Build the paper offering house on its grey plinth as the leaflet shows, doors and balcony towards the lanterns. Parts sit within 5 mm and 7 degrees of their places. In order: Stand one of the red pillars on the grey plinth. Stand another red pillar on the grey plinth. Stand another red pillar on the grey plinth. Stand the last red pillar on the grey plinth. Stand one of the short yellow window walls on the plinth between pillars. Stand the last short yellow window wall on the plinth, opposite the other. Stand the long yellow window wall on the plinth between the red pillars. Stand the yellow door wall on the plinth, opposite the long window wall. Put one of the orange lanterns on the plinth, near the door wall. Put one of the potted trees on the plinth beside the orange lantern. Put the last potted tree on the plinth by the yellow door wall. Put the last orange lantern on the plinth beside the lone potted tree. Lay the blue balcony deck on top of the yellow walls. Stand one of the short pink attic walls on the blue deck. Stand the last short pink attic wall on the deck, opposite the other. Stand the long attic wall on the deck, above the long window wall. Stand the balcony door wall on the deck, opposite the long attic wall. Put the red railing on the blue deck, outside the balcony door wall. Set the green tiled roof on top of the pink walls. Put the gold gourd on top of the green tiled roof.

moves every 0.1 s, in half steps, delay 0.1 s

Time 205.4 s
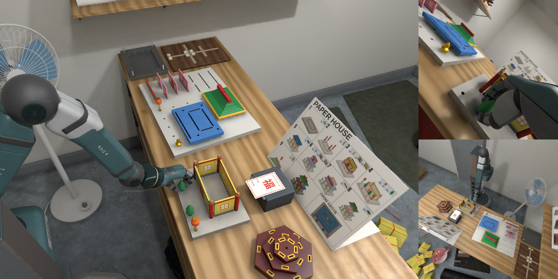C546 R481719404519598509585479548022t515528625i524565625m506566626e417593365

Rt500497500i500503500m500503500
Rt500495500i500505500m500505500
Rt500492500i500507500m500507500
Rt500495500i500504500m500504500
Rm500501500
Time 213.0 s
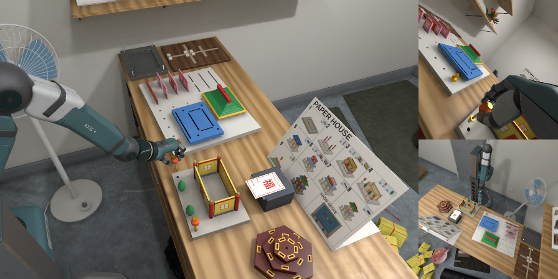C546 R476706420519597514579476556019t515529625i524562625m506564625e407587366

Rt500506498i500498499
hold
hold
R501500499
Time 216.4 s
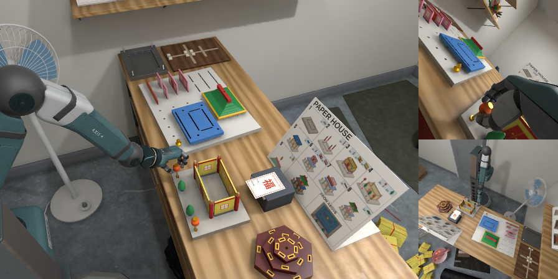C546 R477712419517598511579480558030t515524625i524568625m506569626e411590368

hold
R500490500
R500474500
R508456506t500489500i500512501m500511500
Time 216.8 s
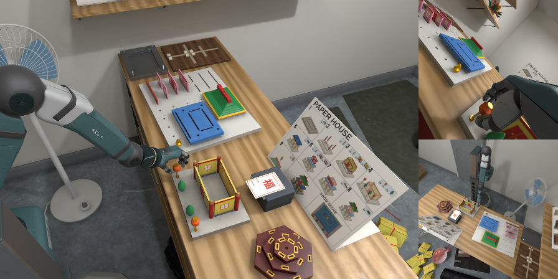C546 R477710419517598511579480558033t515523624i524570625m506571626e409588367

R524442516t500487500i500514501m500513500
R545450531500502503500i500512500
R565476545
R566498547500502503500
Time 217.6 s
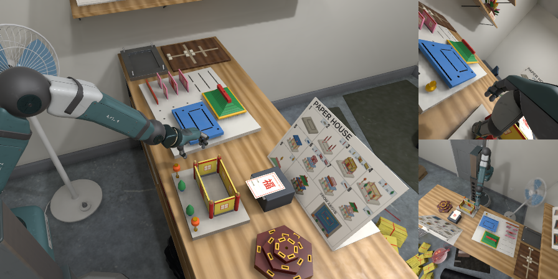C546 R493701430514598510580483557060t515509624i524585625m506584626e413592369

hold
hold
hold
B503500499
B510500496
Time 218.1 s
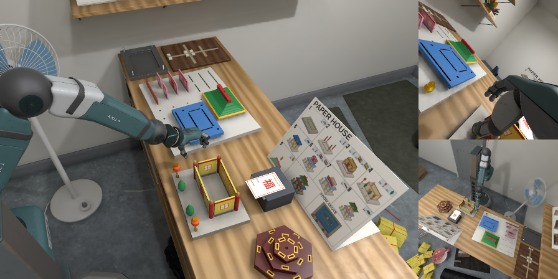C546 R493701430514598510581482557060t515509624i524585625m506584626e413592370

B521500491
B533499483
B543499475
B551498473
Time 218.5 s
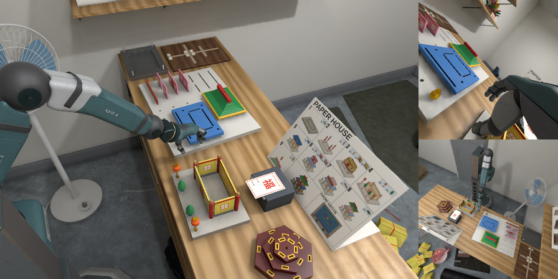C546 R490701438515598510581482556060t515509624i524585625m506584626e408592381

B558497472
R500500500 B563497471
B566497472
B568497473
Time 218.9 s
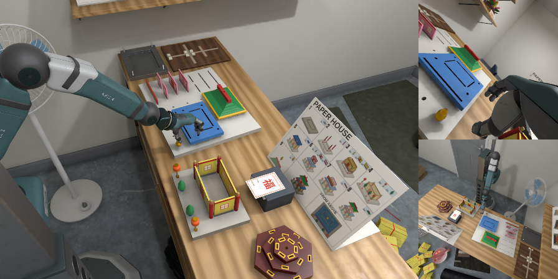C546 R487701453515598509585482550060t515509624i524585625m506584626e401592402

B567496474
B564497476
B559497480
B553497483
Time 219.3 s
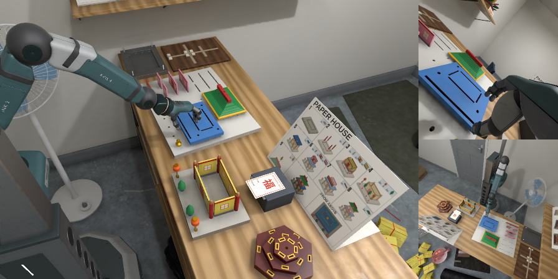C546 R485701470516598508588482543060t515509624i524585625m506584626e396592425

R500500500 B544498487
B534498492
B523498495
B512498498
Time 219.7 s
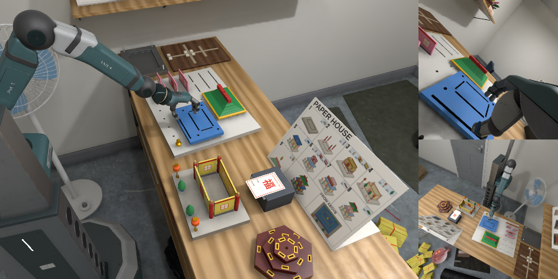C546 R484701480516598507590482539060t515509624i524585625m506584626e393592438

hold
hold
hold
hold
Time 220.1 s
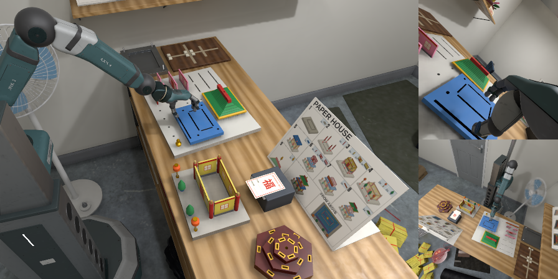C546 R483701482516598507590482539060t515509624i524585625m506584626e393592439

R500504500 B500500500
R500520503
R500540506
R500552506
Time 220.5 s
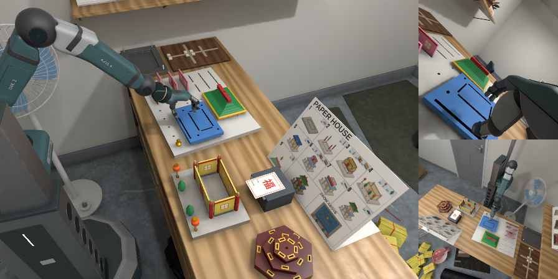C546 R483704483516598507590482540060t515509624i524585625m506584626e395594440

R500548503
R499528501
R499510501
R499502501500500500500
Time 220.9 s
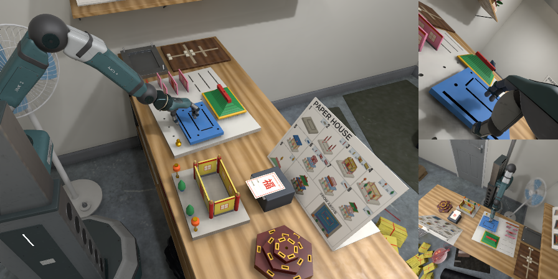C546 R483712484516598507590482540060t515509624i524585625m506584626e398598442

R500500500
hold
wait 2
R499498501
hold
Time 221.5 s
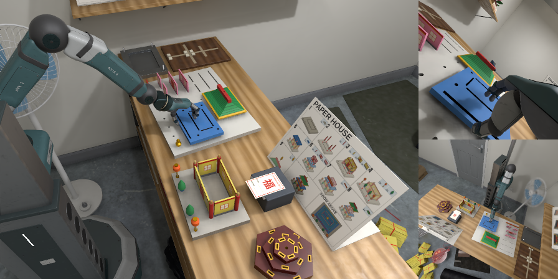C546 R483712484516598507590482540060t515509624i524585625m506584626e398598442

hold
hold
R500514500
R500528500
R500532500
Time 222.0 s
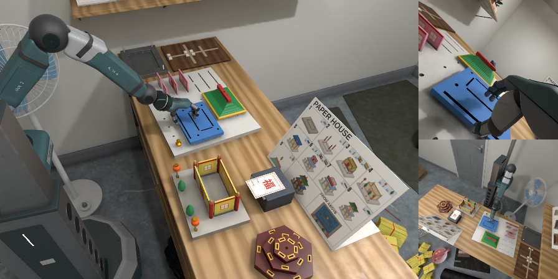C546 R483714484516598507590483540060t515509624i524585625m506584626e400599442

R500526500
R499516499
Rm500501500
Rt500512500i500488500m500488500
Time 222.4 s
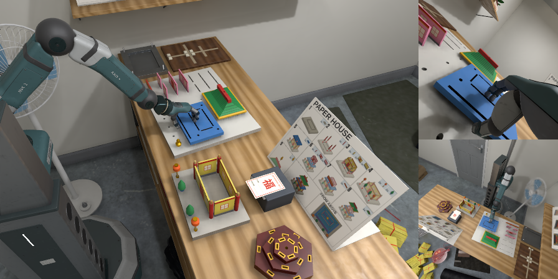C546 R483718484517598508590481540060t515509624i524585625m506584625e401601443

hold
Rt500511500i499488500
R499508501t500500499i499502500m500502500
Rt501505499i499501499m500500499
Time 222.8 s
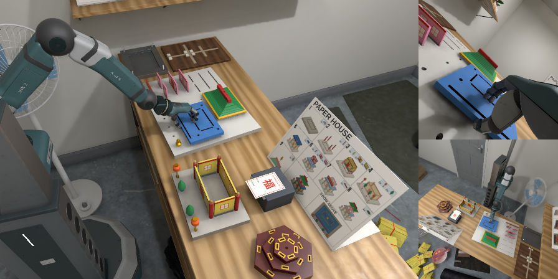C546 R483717484517598508590481540048t515515625i524576626m506579626e401601443

Rt501510498i499499499m500498499
Ri500497500
Rt501511499i500494500m500493500
Rt501511499
Ri499493499
Ri499494499
